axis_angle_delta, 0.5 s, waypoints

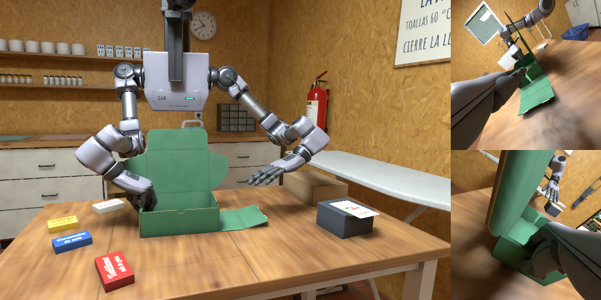R 523 -65 50, -10 8 -99, -11 99 9, 3, tips 13 39 123, 21 57 125, 5 57 125, -12 43 56, -28 40 51. L 462 361 87, 8 -19 -98, -26 94 -21, 29, tips 55 -104 74, 30 -143 97, 5 -153 102, -20 -145 97, -44 -122 86. Base. Camera 1334 123 380, -98 7 -17, 7 100 2

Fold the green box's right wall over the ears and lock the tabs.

right position: -0.1 0.1 -0.7; rotation: -0.60 0.66 -0.46 0.1; gripper: 0.0; thumb: 0.6 3.0 -1.5; index: -0.1 -1.6 -0.7; middle: 0.0 -1.4 -0.8; ring: 0.0 0.0 0.1; little: 0.0 -0.1 0.1
left position: -1.0 6.6 -3.3; rotation: 0.97 0.25 -0.01 8.9; gripper: 2.9; thumb: 0.0 0.0 -0.1; index: 0.0 0.0 0.0; ring: 0.0 0.1 0.0; little: 0.0 0.0 0.0
base: 0.0 0.0 0.0
